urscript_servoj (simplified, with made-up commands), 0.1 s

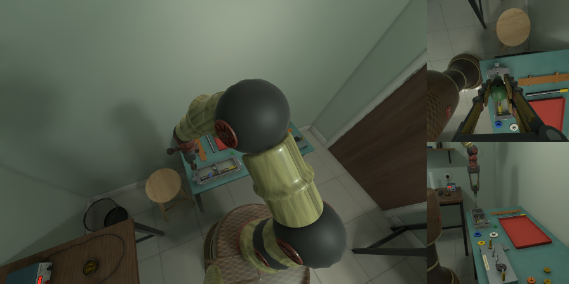R joints -31 5 35 105 -1 35 114, 433 238 965, 0 -1 -100, 99 12 0, 31. Torso joints 262. Base. Camera 46 184 1741, 55 -8 -83, -15 -99 0
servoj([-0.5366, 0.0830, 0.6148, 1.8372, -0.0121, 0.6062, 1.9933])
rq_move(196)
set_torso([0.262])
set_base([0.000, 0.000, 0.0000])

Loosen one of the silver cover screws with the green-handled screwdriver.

servoj([-0.5361, 0.0765, 0.6209, 1.8485, -0.0003, 0.5896, 1.6200])
rq_move(255)
set_base([0.000, 0.000, 0.0001])
